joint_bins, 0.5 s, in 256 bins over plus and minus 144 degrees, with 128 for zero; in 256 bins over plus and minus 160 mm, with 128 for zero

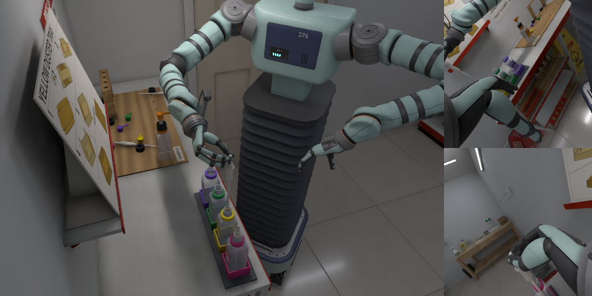R joints 61 33 -50 76 93 -23 65, 610 34 362, -3 97 -23, 100 3 0, 3, tips 13 28 104, 18 43 105, 3 44 105. L joints 65 85 -90 131 78 -30 14, 337 211 182, 0 0 -100, -50 87 0, 81, tips 13 10 103, 18 -89 104, 3 -90 105. Torso joints 401. Base. Camera 1122 280 879, -68 -35 -65, -47 89 1

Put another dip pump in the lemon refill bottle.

127 128 128 128 127 129 129 0 128 128 128 128 128 128 128 128 128 128 128 128 128 128 128 128 255 128 128 128 128 128 128 128 128 128 128 128 128 128
